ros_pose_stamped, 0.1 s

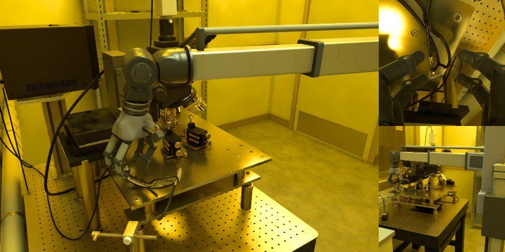R 362 998 1050, 16 12 -98, -34 94 6, 42, tips 18 -29 147, 18 29 147, -18 29 147, -18 -29 147. Camera -242 1179 1406, 80 -46 -38, -51 -86 -1
pose: {position: {x: 0.3617, y: 0.9979, z: 1.0498}, orientation: {x: -0.170, y: 0.980, z: 0.047, w: 0.088}}
gripper: {position: 0.0419}
thumb: {thumb_x: 0.0185, thumb_y: -0.0290, thumb_z: 0.1467}
index: {index_x: 0.0184, index_y: 0.0289, index_z: 0.1468}
middle: {middle_x: -0.0184, middle_y: 0.0287, middle_z: 0.1472}
ring: {ring_x: -0.0184, ring_y: -0.0286, ring_z: 0.1471}

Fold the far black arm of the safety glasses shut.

pose: {position: {x: 0.3728, y: 1.0014, z: 1.0477}, orientation: {x: -0.066, y: 0.995, z: 0.033, w: 0.062}}
gripper: {position: 0.0426}
thumb: {thumb_x: 0.0185, thumb_y: -0.0294, thumb_z: 0.1466}
index: {index_x: 0.0184, index_y: 0.0295, index_z: 0.1467}
middle: {middle_x: -0.0184, middle_y: 0.0288, middle_z: 0.1472}
ring: {ring_x: -0.0184, ring_y: -0.0287, ring_z: 0.1470}
